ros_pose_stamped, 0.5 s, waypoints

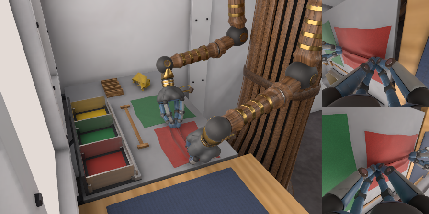R 444 -81 23, 10 52 -85, 80 46 38, 0, tips 0 -7 181, 12 1 183, -1 7 182, -16 4 180. L 484 142 23, -10 -52 -85, -59 72 -38, 0, tips 0 10 181, 10 -1 184, -2 -10 182, -14 -4 180. Base. Camera 992 818 794, -39 -74 -54, -88 48 -2
right_pose: {position: {x: 0.4441, y: -0.0807, z: 0.0232}, orientation: {x: -0.447, y: -0.851, z: -0.264, w: 0.080}}
right_gripper: {position: 0.0000}
right_thumb: {thumb_x: 0.0000, thumb_y: -0.0069, thumb_z: 0.1814}
right_index: {index_x: 0.0124, index_y: 0.0012, index_z: 0.1829}
right_middle: {middle_x: -0.0014, middle_y: 0.0074, middle_z: 0.1819}
right_ring: {ring_x: -0.0156, ring_y: 0.0041, ring_z: 0.1797}
left_pose: {position: {x: 0.4840, y: 0.1422, z: 0.0234}, orientation: {x: 0.286, y: -0.917, z: 0.245, w: 0.129}}
left_gripper: {position: 0.0000}
left_thumb: {thumb_x: 0.0000, thumb_y: 0.0098, thumb_z: 0.1806}
left_index: {index_x: 0.0097, index_y: -0.0006, index_z: 0.1836}
left_middle: {middle_x: -0.0018, middle_y: -0.0096, middle_z: 0.1820}
left_ring: {ring_x: -0.0143, ring_y: -0.0037, ring_z: 0.1805}
base: {forward: 0.0000, left: 0.0000, turn_left: 0.000}

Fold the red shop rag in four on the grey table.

right_pose: {position: {x: 0.4443, y: -0.0758, z: 0.0635}, orientation: {x: -0.453, y: -0.849, z: -0.262, w: 0.077}}
right_thumb: {thumb_x: 0.0000, thumb_y: 0.0055, thumb_z: 0.1754}
right_index: {index_x: -0.0037, index_y: -0.0001, index_z: 0.1731}
right_middle: {middle_x: -0.0002, middle_y: -0.0062, middle_z: 0.1746}
right_ring: {ring_x: -0.0033, ring_y: -0.0004, ring_z: 0.1737}
left_pose: {position: {x: 0.4837, y: 0.1381, z: 0.0637}, orientation: {x: 0.281, y: -0.920, z: 0.243, w: 0.128}}
left_thumb: {thumb_x: 0.0000, thumb_y: -0.0004, thumb_z: 0.1754}
left_index: {index_x: -0.0076, index_y: 0.0003, index_z: 0.1749}
left_middle: {middle_x: 0.0002, middle_y: 0.0036, middle_z: 0.1729}
left_ring: {ring_x: -0.0012, ring_y: -0.0001, ring_z: 0.1734}
